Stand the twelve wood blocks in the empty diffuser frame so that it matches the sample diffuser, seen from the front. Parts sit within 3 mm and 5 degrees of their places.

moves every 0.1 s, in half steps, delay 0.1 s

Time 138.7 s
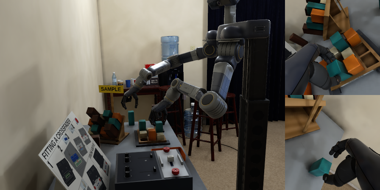C512 R473602631500600500401500486052t515513624i524580625m507580625r490540566l478539559e555534689 L515609567500600500600500508036t515480624i524428625m506428625r490457556l478459551e570567495

Lt500508500i500492500m500492500r500501502l501502503
Lt500506500m500494500r500502506l500502505
Lt500503500r500501504l500501504
Lr500502506l500500502
R503504500 Lr500501505l500500502
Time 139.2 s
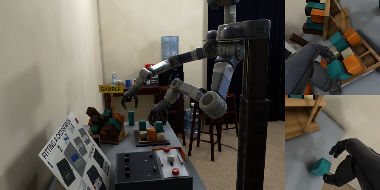C512 R473601631500600500401500486052t515513624i524580625m507580625r490540566l478539559e555534689 L515609567500600500600500508052t515487624i524420625m506420625r490458561l478460555e570567495

R503520500 Lr500502503
R503538500t500505500i500495500m500495500 Lr500500502
R502542499t500512500i500488500m500488500 Ll501500502
R502536499t500512500i500488500m500488500 L499492498
R503520500t500510500i500495500m500494500 L494466495e483486497
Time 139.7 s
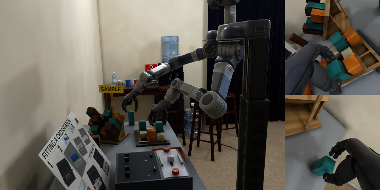C512 R473608631500600500401500486042t515518624i524574625m507575626r490540566l478539559e555538688 L515609567500600500600500508052t515487624i524420625m506420625r490460566l478461558e570567495

Rt500505499i499497499m500497499 L486440488l500500501
Rt502519495i498490497m499491496r500500497l501500498 L466432473497500500500
Rt503531489i498483495m499484493 L443436459494500499500
Rt503534488i498483495m499483493r500500497l501500497 L428450448493498500500
R503492498t503534488i498481495m499482494r500500497 L422466443493498500500e475460483
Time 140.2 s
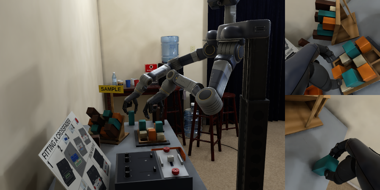C512 R473611631500600500401500486033t515523624i524570625m506570625r490540564l479539558e555540687 L507596561500600498600500508052t515487624i524420625m506420625r490460566l479461559e565561493

R512468486r500500497l500500498e494482502 L421478441494498499500e478462484
R522444469r500500497l500500498e491472504 L418486441496498501500e479466488
R535434450500502500500t503532489i498483495m500484494r500500497l500501498e487470499 L417492439494498502500
R545432436500504500500t503530490i498484495m500485494l500501498 L418496438493500500500
R550436426t502528491i498485496m500486495r500501498l500501498 L418498438493500500500
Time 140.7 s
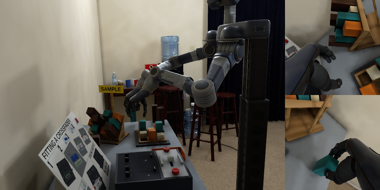C512 R477601625500600500401500486032t515522624i524569625m506569626r490540560l479540554e554535688 L484590545501600492600499510052t515487624i524420625m506420625r490460566l479461559e559551489

R553440422500502500500t502526492i498486496m499487495r500501498l500501498 L417502439494498502500
R554444421500504500500t502525492i498487496e470478465 L415502441494498502500
R554450421t502525493i499487497m500488496r499501499l500501499e467476457 L417502439493498500500
R557460419502502499500t502524493e466484450 L418504441493498500500
R557476419502504499500t502526492m500488495r500501499e467494440 L418506441492498503500
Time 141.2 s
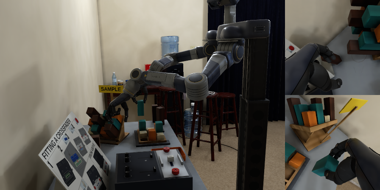C512 R491586604499600500401499490032t515522624i523569625m506569625r490541557l478542551e548529681 L461591528503599486599499511052t515487624i524420625m506420625r490460566l479461559e551544492

R548508430r500502499e476510446 L418506441492498503500
R537542449e487526455 L422510443493498500500
R522574472e499540471 L438516456
R509590491e507546485 L457516472494500502500
R506578501e510540493 L481510487
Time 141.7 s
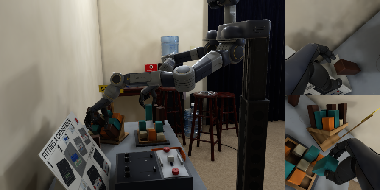C512 R502592588500600501400500492032t515522624i524569626m507569625r490543556l478542551e542533668 L440593512504598481599499513052t515487624i524420625m506420625r490460566l479461559e540538503

R506554501e508528494
R504526502e503512498
hold
hold
hold
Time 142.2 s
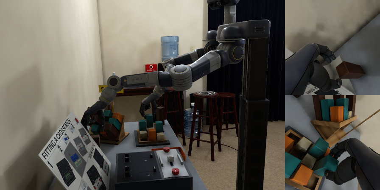C512 R502605588500600501400500491032t515522624i524569626m507569625r490543556l478542551e544539667 L437595510503598479599500512052t515487624i524420625m506420625r490460566l479461559e538537506

hold
Rt502527492i498486496m499487495
L505498504
R502498503
L505496504
hold
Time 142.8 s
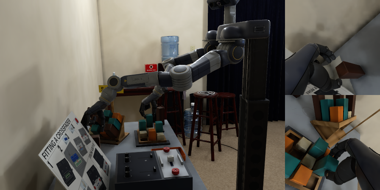C512 R502605588500600501400500491032t515522624i524569625m506569625r490543556l478542551e544539667 L437595510503598479599500512052t515487624i524420625m506420625r490460566l479461559e538537506

hold
hold
R503498500500502500500
R503498498
R504500495
R503506498
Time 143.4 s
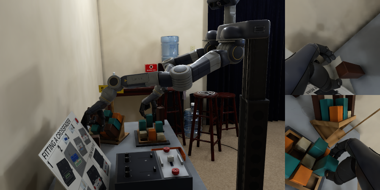C512 R502605588500600501400500492032t515522624i524569625m506569625r490543556l478542551e544539666 L437595511503598479599500512052t515487624i524420625m506420625r490460566l479461559e539537506

R503510500
R502510503
R502508503
R504512502
R503512500
